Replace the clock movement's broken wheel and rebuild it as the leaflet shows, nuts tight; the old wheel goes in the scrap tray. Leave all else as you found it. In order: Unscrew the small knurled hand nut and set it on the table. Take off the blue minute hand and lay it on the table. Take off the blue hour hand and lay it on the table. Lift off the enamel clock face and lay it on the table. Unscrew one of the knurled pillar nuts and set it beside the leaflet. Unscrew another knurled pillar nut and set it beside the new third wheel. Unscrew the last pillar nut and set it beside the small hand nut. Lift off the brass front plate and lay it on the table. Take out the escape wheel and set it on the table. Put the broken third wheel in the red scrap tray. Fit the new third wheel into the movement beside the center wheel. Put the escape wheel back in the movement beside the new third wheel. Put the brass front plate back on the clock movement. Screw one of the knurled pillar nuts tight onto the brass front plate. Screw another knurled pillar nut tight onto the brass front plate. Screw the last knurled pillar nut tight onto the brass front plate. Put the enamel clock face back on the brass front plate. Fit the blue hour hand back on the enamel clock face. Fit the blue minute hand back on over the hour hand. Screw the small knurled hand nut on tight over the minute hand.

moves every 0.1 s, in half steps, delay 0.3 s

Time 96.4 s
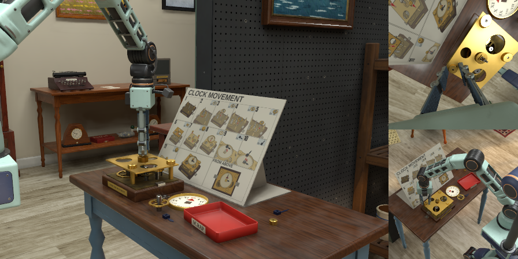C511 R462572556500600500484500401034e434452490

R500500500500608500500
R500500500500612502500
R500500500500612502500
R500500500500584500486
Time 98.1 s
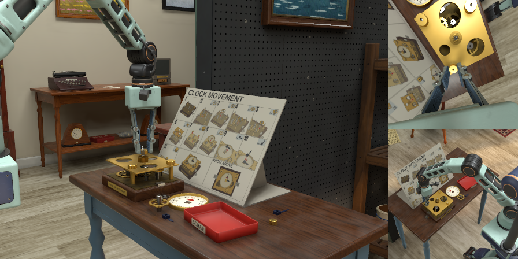C511 R462572556500600500414500449025e426451494

R500500500500390500500
R500500500500388500500
R500500500500390500500e535506480
R500500500500390500500
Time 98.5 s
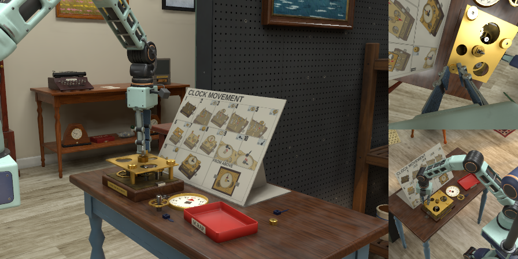C511 R462572556500600500480500402024e432452491

R500500500500390500500
R500500500500392500500
R500500500500392500500
R500500500500388498500
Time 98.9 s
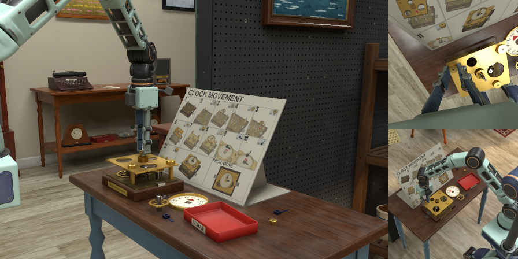C511 R462572556500600500561500421024e439453487

R500500500500390498500
R500500500500392500500e533516480
R500500500500390500500
R500500500500388500500
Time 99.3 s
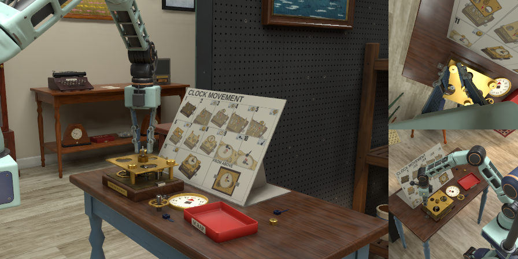C511 R462572556500600500600500493025e446455484

R500500500500390500500
R500500500502392500500
R500500500502390500500
R500500500500390498500e532524483
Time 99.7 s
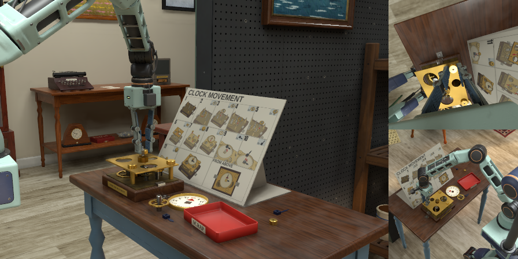C511 R462572556500600500571500570025e452459480

R502500500500390498500
R502500498500390500500
R500498500500414500500
R500496500500460500500
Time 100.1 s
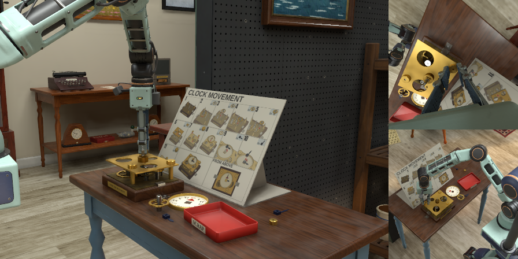C511 R462572556500600500495500600025e459463477

R500496500
R500496500
R500496500
hold
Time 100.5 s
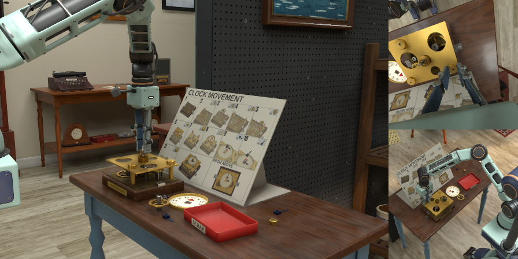C511 R462572556500600500441500580025e462467475

hold
hold
R500490500
R498480502500506500500
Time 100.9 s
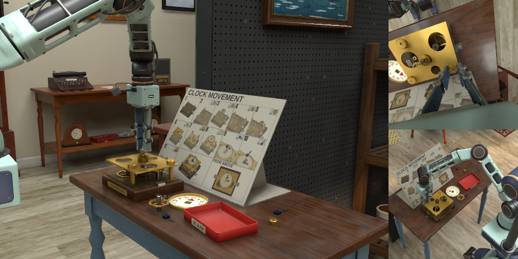C511 R462571556500600500440500580025e462467475

R498476512500530500500
R496480525500554500500
R494494535500574500500
R492508540500590500500e476508540
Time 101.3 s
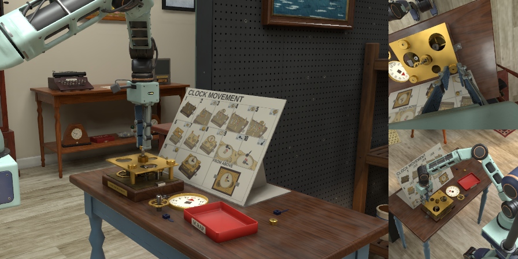C511 R462568556500600500444500583025e462466475

R493518544500598500500
R493524546502602500500
R491526546502602500500
R491526544502604500500
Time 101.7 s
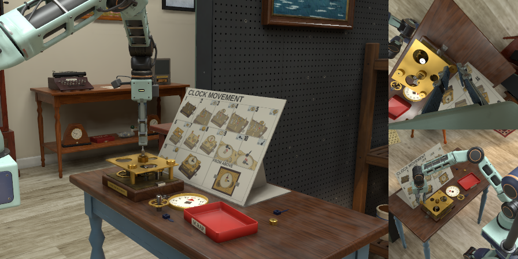C511 R461568564500600500502500600025e457465481

R493526544502602500500
R493524546502602500500
R493526546500602502500
R493526546500602502500e475540543
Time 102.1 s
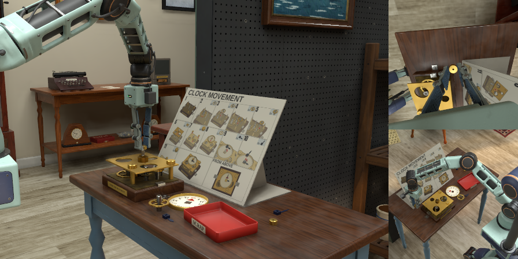C511 R459573573500600500565500576025e450469493

R493526542502598500500e476538538
R492530540502594500500
R494538535502580500500
R496544527500562500500
